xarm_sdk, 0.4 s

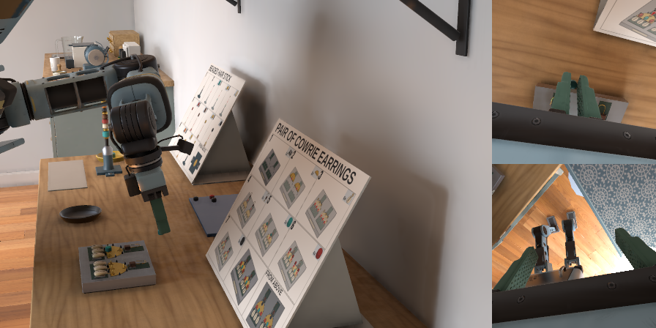R 289 -198 252, 0 0 -100, 0 -100 0, 110. L 503 150 69, 19 10 -98, 48 -88 0, 11. Base. Camera 982 -1059 530, -24 94 -26, 97 25 -2
right.set_servo_cartesian([289.4, -198.3, 252.0, 180.0, 0.0, 0.0])
right.set_gripper_position(850)
left.set_servo_cartesian([502.8, 150.2, 69.0, -179.9, -12.2, 28.4])
left.set_gripper_position(83)
base.move(0.0, 0.0, 0.0)

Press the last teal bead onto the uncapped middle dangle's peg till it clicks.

right.set_servo_cartesian([289.5, -198.3, 251.9, 180.0, 0.0, 0.0])
left.set_servo_cartesian([459.9, 60.4, 58.1, -179.7, -11.9, 28.7])
left.set_gripper_position(0)
